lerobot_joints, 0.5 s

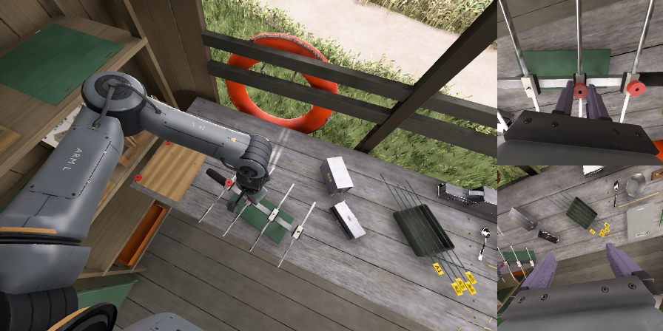R joints 137 12 130 63 68 62 26, 538 -525 488, 1 1 -100, -10 -99 -1, 94. L joints 90 24 -112 108 -70 -7 148, 405 100 127, 0 0 -100, 41 91 0, 27. Torso joints 586. Base. Camera 217 25 798, 40 18 -90, 40 -91 0
{"right_j1.pos": 136.7, "right_j2.pos": 12.1, "right_j3.pos": 130.3, "right_j4.pos": 62.5, "right_j5.pos": 68.5, "right_j6.pos": 62.0, "right_j7.pos": 26.1, "right_grip.pos": 100, "left_j1.pos": 89.9, "left_j2.pos": 24.4, "left_j3.pos": -111.6, "left_j4.pos": 108.1, "left_j5.pos": -69.6, "left_j6.pos": -6.5, "left_j7.pos": 148.4, "left_grip.pos": 28, "t1.pos": 585.6, "forward.pos": 0.0, "left.pos": 0.0, "turn_left.pos": 0.0}

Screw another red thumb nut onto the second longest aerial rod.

{"right_j1.pos": 136.5, "right_j2.pos": 12.0, "right_j3.pos": 130.1, "right_j4.pos": 62.8, "right_j5.pos": 68.4, "right_j6.pos": 61.6, "right_j7.pos": 25.9, "right_grip.pos": 100, "left_j1.pos": 94.8, "left_j2.pos": 22.3, "left_j3.pos": -118.7, "left_j4.pos": 109.1, "left_j5.pos": -63.1, "left_j6.pos": -4.6, "left_j7.pos": 92.7, "left_grip.pos": 0, "t1.pos": 587.7, "forward.pos": 0.0, "left.pos": 0.0, "turn_left.pos": 0.0}
